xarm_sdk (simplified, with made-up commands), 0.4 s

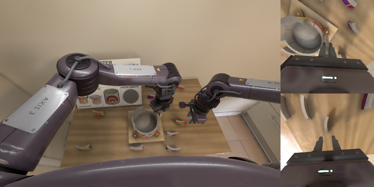R 361 -304 81, 1 0 -100, 100 -8 1, 30. L 413 -136 101, 0 0 -100, 45 -89 0, 10. Base. Camera 127 -10 700, 57 -4 -82, -8 -100 0
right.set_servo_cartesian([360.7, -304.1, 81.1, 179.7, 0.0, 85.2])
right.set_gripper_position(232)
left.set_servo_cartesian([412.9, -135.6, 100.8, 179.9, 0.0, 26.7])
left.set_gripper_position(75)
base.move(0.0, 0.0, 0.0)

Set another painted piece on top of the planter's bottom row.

right.set_servo_cartesian([360.9, -303.2, 81.3, 179.7, -0.1, 85.2])
left.set_servo_cartesian([412.5, -133.9, 101.5, 180.0, 0.0, 26.7])
left.set_gripper_position(0)
